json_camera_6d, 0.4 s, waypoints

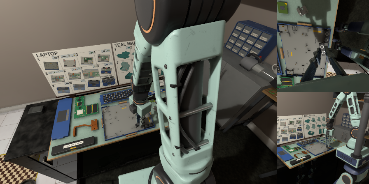R 9 161 682, 1 69 72, 61 57 -55, 17. Base. Camera 686, 0 -69 -72
{"arm": {"position": [0.009, 0.161, 0.682], "rotation": [0.795, -0.442, 0.416, 0.607, 0.570, -0.554], "gripper": 0.017}, "base": [0.000, 0.000, 0.000]}

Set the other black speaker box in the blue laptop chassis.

{"arm": {"position": [-0.109, 0.194, 0.650], "rotation": [0.946, -0.232, 0.228, 0.325, 0.679, -0.659], "gripper": 0.010}, "base": [0.000, 0.000, 0.000]}
